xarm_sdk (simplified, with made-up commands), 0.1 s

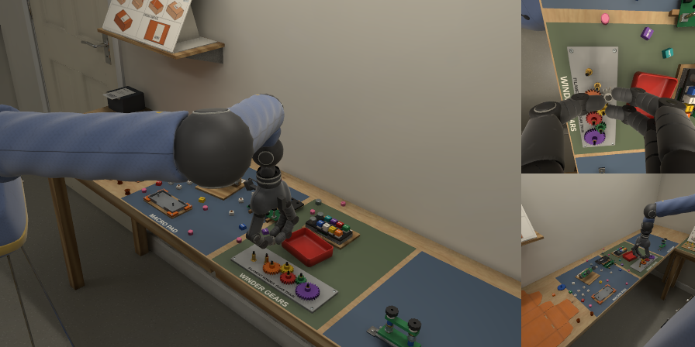R 734 -305 870, 8 -1 -100, 95 29 8, 4, tips 0 -16 158, 15 14 161, -15 6 160. Base. Camera 223 -1321 1699, 37 79 -49, 91 -42 1
arm.set_servo_cartesian([733.7, -305.3, 870.0, 175.5, 1.8, 106.8])
arm.set_gripper_position(21)
arm.move_thumb(0.0, -15.8, 158.4)
arm.move_index(15.2, 14.3, 160.6)
arm.move_middle(-15.2, 6.5, 159.6)
base.move(0.0, 0.0, 0.0)

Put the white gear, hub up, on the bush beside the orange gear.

arm.set_servo_cartesian([717.3, -315.0, 856.5, 175.5, 1.2, 99.3])
arm.set_gripper_position(3)
arm.move_thumb(0.0, -13.9, 157.6)
arm.move_index(15.2, 11.4, 159.5)
arm.move_middle(-15.2, 6.1, 159.7)
